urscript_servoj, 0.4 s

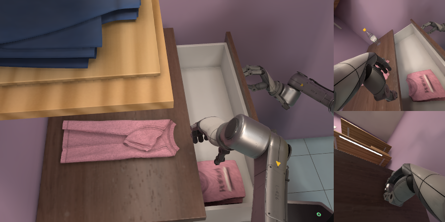R joints -17 -1 54 79 144 -76 -100, 347 -473 59, 98 18 -7, 13 -33 94, 15, tips 16 35 133, 24 68 134, 7 66 134, -11 66 132. L joints 65 49 -72 136 48 -63 42, 496 3 284, 6 2 -100, -47 88 -2, 64, tips 12 -11 134, 25 -91 135, 7 -91 135, -11 -91 132. Torso joints 810. Base. Camera 598 588 1150, 2 -63 -77, -100 -5 1
servoj([-0.2944, -0.0217, 0.9458, 1.3826, 2.5107, -1.3333, -1.7528]) # right
rq_move(217) # right
set_thumb([0.016, 0.035, 0.133]) # right
set_index([0.024, 0.068, 0.134]) # right
set_middle([0.007, 0.066, 0.134]) # right
set_ring([-0.011, 0.066, 0.132]) # right
servoj([1.1348, 0.8515, -1.2629, 2.3671, 0.8314, -1.0959, 0.7274]) # left
rq_move(99) # left
set_thumb([0.012, -0.011, 0.134]) # left
set_index([0.025, -0.091, 0.135]) # left
set_middle([0.007, -0.091, 0.135]) # left
set_ring([-0.011, -0.091, 0.132]) # left
set_torso([0.810])
set_base([0.000, 0.000, 0.0000])

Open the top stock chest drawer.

servoj([-0.3036, -0.0189, 0.9545, 1.3823, 2.5205, -1.3454, -1.7480]) # right
rq_move(254) # right
set_thumb([0.019, 0.065, 0.121]) # right
set_index([0.022, 0.053, 0.128]) # right
set_middle([0.006, 0.061, 0.132]) # right
servoj([1.1347, 0.8510, -1.2632, 2.3689, 0.8297, -1.0975, 0.7290]) # left
set_index([0.025, -0.090, 0.135]) # left
set_base([0.000, 0.000, 0.0001])
